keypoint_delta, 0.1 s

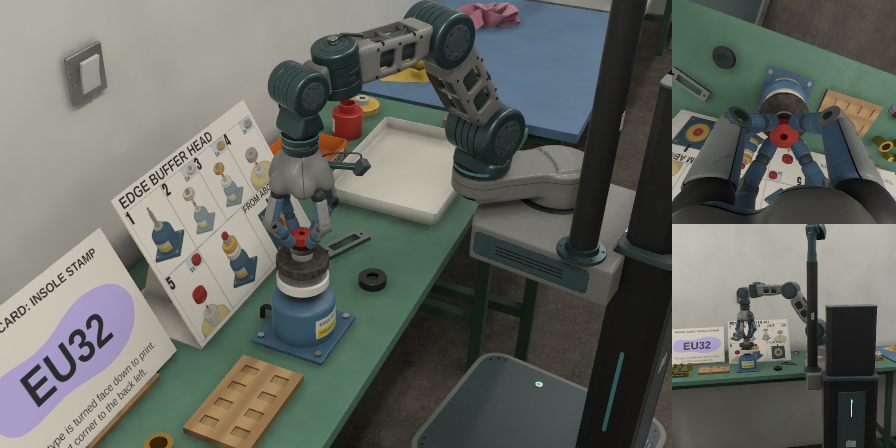R -53 818 1199, 1 100 0, -81 1 -59, 29, tips 0 -22 157, 22 0 156, 0 25 156, -26 0 157. Base. Camera 1030, 0 55 83, 100 0 0

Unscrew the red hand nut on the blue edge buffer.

R496499501473501500524500496t500518491i475500486m500474486r529500483 B500500500
